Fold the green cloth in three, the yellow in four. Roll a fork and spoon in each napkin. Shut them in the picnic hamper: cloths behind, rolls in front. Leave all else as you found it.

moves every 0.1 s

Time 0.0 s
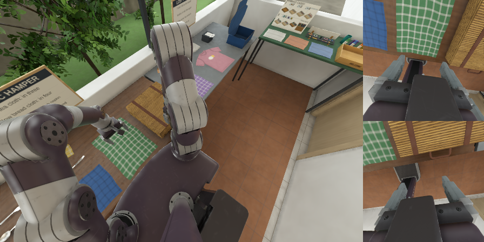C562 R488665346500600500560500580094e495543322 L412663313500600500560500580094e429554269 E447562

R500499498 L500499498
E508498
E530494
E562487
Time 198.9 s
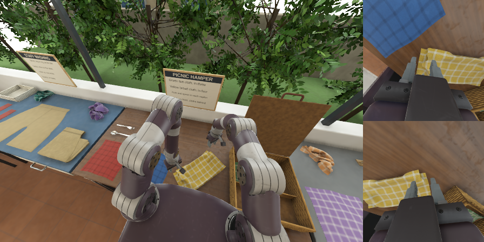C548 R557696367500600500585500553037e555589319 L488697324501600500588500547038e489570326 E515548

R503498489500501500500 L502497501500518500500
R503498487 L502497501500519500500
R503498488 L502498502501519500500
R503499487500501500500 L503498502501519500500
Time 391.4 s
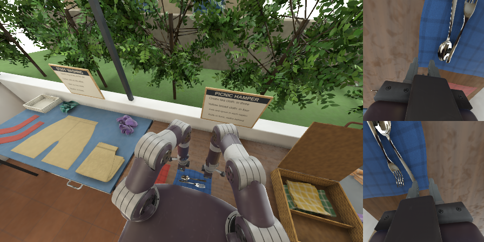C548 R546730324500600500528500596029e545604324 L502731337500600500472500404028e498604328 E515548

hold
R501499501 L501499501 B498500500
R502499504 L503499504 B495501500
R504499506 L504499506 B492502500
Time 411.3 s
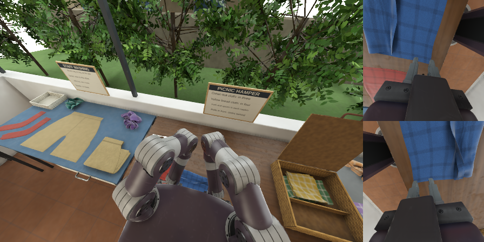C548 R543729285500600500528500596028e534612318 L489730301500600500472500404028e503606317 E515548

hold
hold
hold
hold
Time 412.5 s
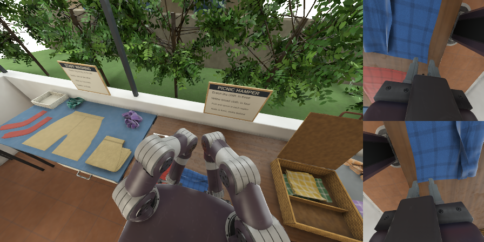C548 R543729286500600500528500596028e534612319 L489730302500600500472500404028e503606317 E515548

Le493497494
R499501500 L501501500
R497506501 L503505501
R494511501 L505511502
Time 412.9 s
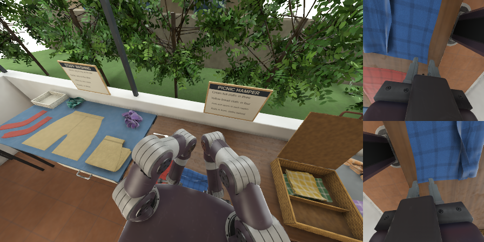C548 R543729286500600500528500596028e534612319 L490731302501600500472500404028e502606316 E515548

R492517502 L506517503
R493520502 L506520503
R495518501 L504518502
R497513500 L503513500500500500500
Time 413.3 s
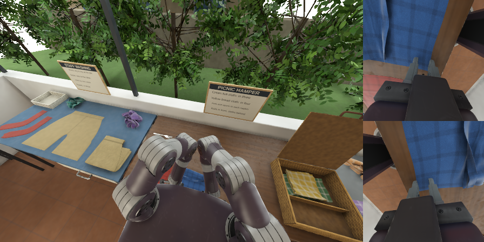C548 R541736287500600500528500596028e530618318 L492737303500600500472500404028e504612316 E515548

R500500499500500500500 L500500499
hold
hold
hold
hold
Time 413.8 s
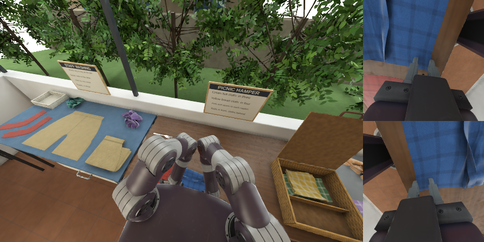C548 R541736287500600500528500596028e530618318 L491737303500600500472500404028e503612316 E515548

R500499499500500500496 L500499499500500500496
hold
hold
hold
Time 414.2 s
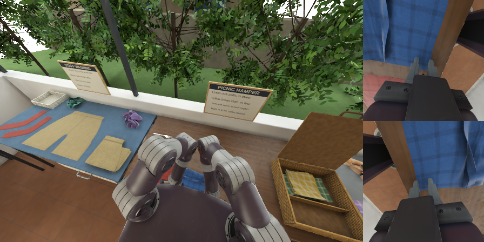C548 R541736287500600500528500596024e530618318 L492737303500600500472500404024e503612316 E515548

R500500499500500500497 L500500499500500500496
hold
R500499499501500500496 L500499499500500500496
hold
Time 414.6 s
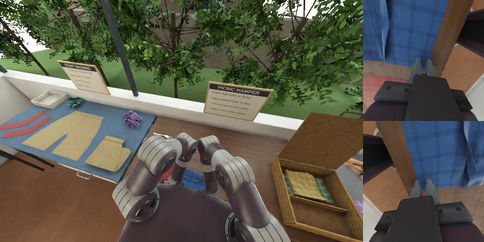C548 R541736287500600500528500596017e530618318 L492737303500600499472500404016e503612316 E515548

R500499499500500500500
R500500499500500500496 L500500499501500500497
hold
L500499499500500500500
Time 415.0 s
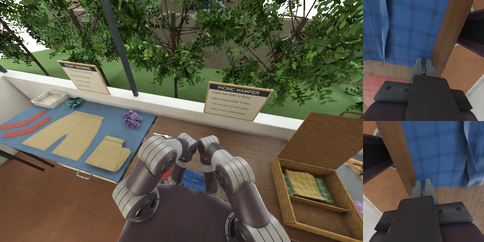C548 R541736287500600500528500596013e530618318 L492737303500600500472500404013e504612316 E515548

hold
R499499499500500500487 L500499499500500500487
hold
hold
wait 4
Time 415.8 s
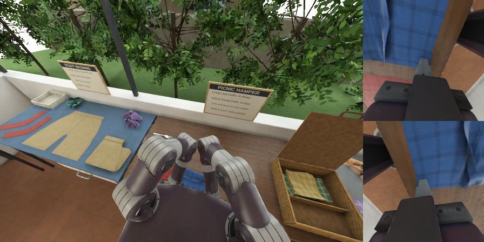C548 R541736287500600500528500596000e530618318 L492737303500600500472500404000e504612316 E515548

Re501496495
Re504493490
hold
Re505492486
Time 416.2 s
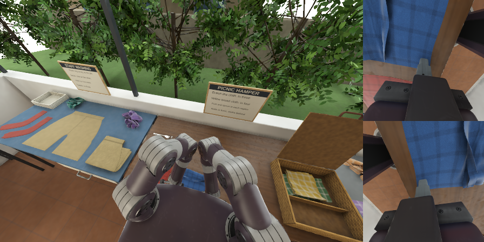C548 R541737287500600500528500596000e531618316 L492738303500600500472500404000e504613316 E515548

hold
hold
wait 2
R501499498500500500528 L498499500500500500528
R503498497 L496499500
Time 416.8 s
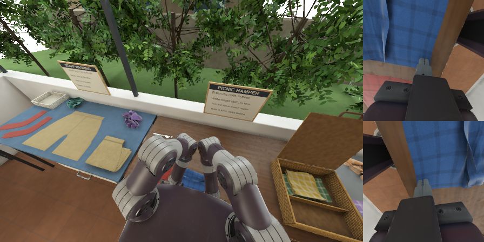C548 R541736287500600500528500596019e531617316 L491738303500600500472500404016e503612316 E515548

R504499497 L495500501
R504500498 L494501501
R503502498 L495502500
R502504498 L497503500
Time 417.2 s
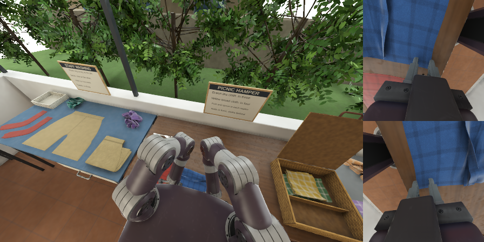C548 R543737286500600500528500596028e534618316 L489738304500600500472500404028e501613318 E515548

R501505499 L499505499
R500505499 L500506499
R500505499 L500505499
R500504499 L500503500
